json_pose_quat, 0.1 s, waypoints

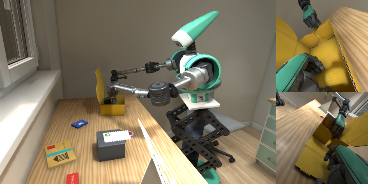R 581 -237 8, -2 24 -97, -7 97 24, 30, tips 16 15 108, 16 77 107, 6 44 74, -10 40 66, -22 39 60. L 564 47 17, 0 0 -100, -34 94 0, 43, tips 15 -18 124, 21 -76 125, 4 -76 125, -12 -77 122, -27 -79 109. Base. Camera 413 1108 495, -1 -95 -31, -100 0 5
{"right": {"position": [0.581, -0.237, 0.008], "rotation": [0.007, 0.035, -0.992, -0.119], "gripper": 0.030, "thumb": [0.016, 0.015, 0.108], "index": [0.016, 0.077, 0.107], "middle": [0.006, 0.044, 0.074], "ring": [-0.010, 0.040, 0.066], "little": [-0.022, 0.039, 0.060]}, "left": {"position": [0.564, 0.047, 0.017], "rotation": [0.001, 0.173, -0.985, -0.002], "gripper": 0.043, "thumb": [0.015, -0.018, 0.124], "index": [0.021, -0.076, 0.125], "middle": [0.004, -0.076, 0.125], "ring": [-0.012, -0.077, 0.122], "little": [-0.027, -0.079, 0.109]}, "base": [0.000, 0.000, 0.000]}

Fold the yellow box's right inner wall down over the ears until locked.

{"right": {"position": [0.582, -0.227, 0.034], "rotation": [0.011, 0.035, -0.986, -0.164], "gripper": 0.027, "thumb": [0.016, 0.019, 0.105], "middle": [0.006, 0.044, 0.073], "little": [-0.021, 0.039, 0.060]}, "left": {"position": [0.563, 0.049, 0.003], "rotation": [0.003, 0.179, -0.984, -0.001], "gripper": 0.042, "thumb": [0.017, -0.020, 0.124], "index": [0.021, -0.077, 0.125], "middle": [0.004, -0.077, 0.126], "ring": [-0.013, -0.077, 0.122]}, "base": [0.001, 0.000, 0.000]}
